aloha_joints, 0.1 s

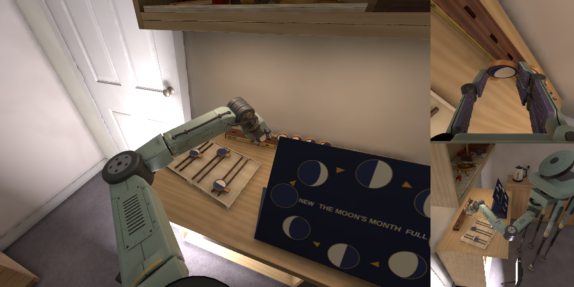R joints -24 88 77 104 -79 -63 92, 742 -369 84, 30 -60 -74, 1 -77 63, 48. Torso joints 600. Base. Camera 239 -23 512, 75 -21 -63, -26 -96 0
[-0.421, 1.534, 1.343, 1.807, -1.380, -1.092, 1.611, 0.40, 0.600, 0.000, 0.000, 0.000]

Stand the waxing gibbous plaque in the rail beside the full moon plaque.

[-0.392, 1.510, 1.390, 1.816, -1.200, -0.953, 1.792, 0.32, 0.600, 0.000, 0.000, 0.000]
